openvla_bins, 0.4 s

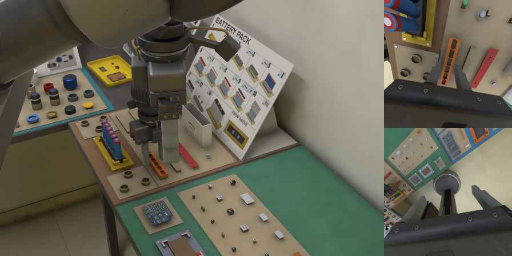R -34 3 740, 1 83 55, 10 55 -83, 110. L -103 80 1396, 1 83 56, 89 -26 37, 34. Base. Camera 868, -1 -83 -55

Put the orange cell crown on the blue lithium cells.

128 128 128 128 128 128 255 129 132 131 128 128 128 78 128 128 128
